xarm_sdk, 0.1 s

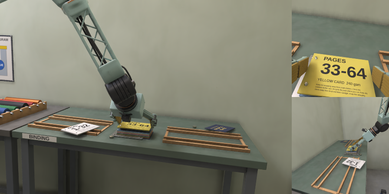R 627 -742 56, 80 14 -58, 16 -99 -1, 149. Base. Camera -379 -1149 369, 93 34 -17, 35 -94 5
arm.set_servo_cartesian([627.1, -742.3, 56.0, -179.3, -54.6, 8.9])
arm.set_gripper_position(718)
base.move(0.0, 0.0, 0.0)

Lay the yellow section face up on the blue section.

arm.set_servo_cartesian([628.1, -741.3, 50.0, -179.4, -54.7, 9.0])
arm.set_gripper_position(672)
